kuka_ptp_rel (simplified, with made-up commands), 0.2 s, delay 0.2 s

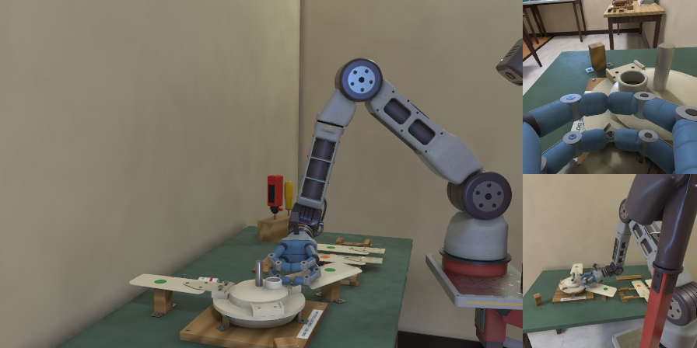R joints -6 43 123 97 70 -73, 763 286 895, 9 95 -31, 99 -11 -5, 0, tips 19 -8 130, 18 6 130, -18 11 130, -18 -11 130. Torso joints 365. Base. Camera 702 1385 1264, 11 -99 -13, -99 -11 0

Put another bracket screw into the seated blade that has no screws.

PTP_REL {A1 -0.09, A2 -0.13, A3 0.02, A4 0.04, A5 -0.03, A6 0.12}
GRIP(13.2)
SET_thumb({thumb_x 0.0, thumb_y -9.1, thumb_z 1.9})
SET_index({index_x 0.0, index_y 11.1, index_z 2.0})
SET_middle({middle_x 0.0, middle_y 7.0, middle_z 1.9})
SET_ring({ring_x 0.0, ring_y -7.1, ring_z 1.9})
